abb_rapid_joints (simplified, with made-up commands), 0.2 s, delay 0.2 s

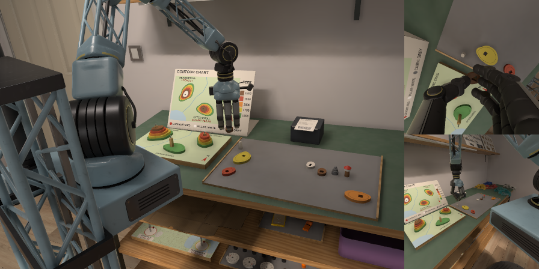R joints -51 43 -44 110 42 44 118, 654 184 144, 1 -1 -100, -71 -70 0, 16, tips 0 -15 175, 30 11 177, 0 25 179, -30 11 177. Torso joints 566. Base. Camera -219 -661 661, 59 69 -42, 73 -68 -9
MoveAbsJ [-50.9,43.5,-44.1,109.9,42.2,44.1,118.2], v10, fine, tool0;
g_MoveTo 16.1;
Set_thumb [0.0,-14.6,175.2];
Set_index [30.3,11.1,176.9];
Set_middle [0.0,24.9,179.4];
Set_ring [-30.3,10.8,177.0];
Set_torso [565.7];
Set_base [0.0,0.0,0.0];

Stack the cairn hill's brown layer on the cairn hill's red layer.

MoveAbsJ [-57.5,45.4,-41.1,106.0,40.7,44.9,121.9], v300, fine, tool0;
g_MoveTo 1.6;
Set_thumb [0.0,-9.0,173.0];
Set_index [30.3,11.0,176.9];
Set_middle [0.0,18.2,177.4];
Set_ring [-30.3,10.7,177.0];
Set_base [0.1,0.0,0.0];
